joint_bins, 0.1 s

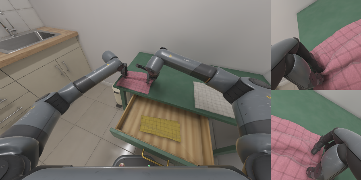R joints 66 51 -59 94 -132 82 -92, 617 -103 830, 3 15 -99, 86 -50 -5, 18, tips 17 23 123, 26 70 125, 6 44 75, -13 41 66. L joints 54 37 -48 84 50 -64 35, 701 80 816, -7 -12 -99, -96 29 3, 0, tips 16 -29 124, 23 -44 123, 6 -45 64, -14 -43 56. Torso joints 533. Base. Head 0 49. Camera 127 0 1285, 66 0 -75, 0 -100 0

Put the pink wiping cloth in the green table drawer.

128 128 128 128 127 127 128 49 128 128 128 128 128 128 128 128 128 128 128 128 128 128 128 128 128 128 128 0 128 128 128 128 128 128 128 128 128 128 128 128 128 128 128 128 128 128
